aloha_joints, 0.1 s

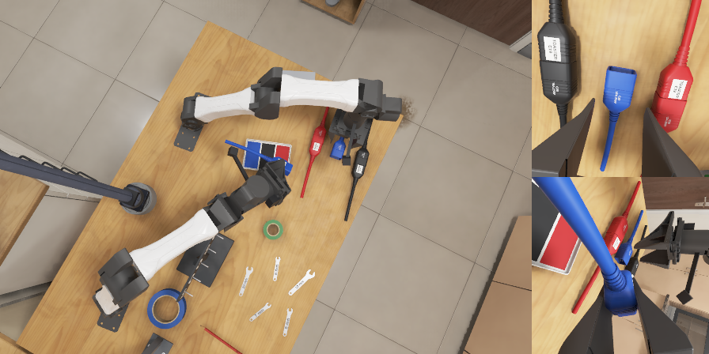R joints 56 36 81 6 93 82, 379 239 1000, 51 68 -53, 18 52 84, 27. L joints -16 58 31 90 85 72, 535 379 936, 3 -8 -100, -100 3 -3, 56. Camera 402 66 1916, -5 14 -99, 94 35 0
[-0.281, 1.018, 0.543, 1.572, 1.488, 1.263, 0.75, 0.980, 0.621, 1.407, 0.101, 1.619, 1.426, 0.36]

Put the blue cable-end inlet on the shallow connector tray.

[-0.281, 1.058, 0.490, 1.572, 1.489, 1.268, 0.75, 0.980, 0.621, 1.407, 0.101, 1.619, 1.426, 0.23]
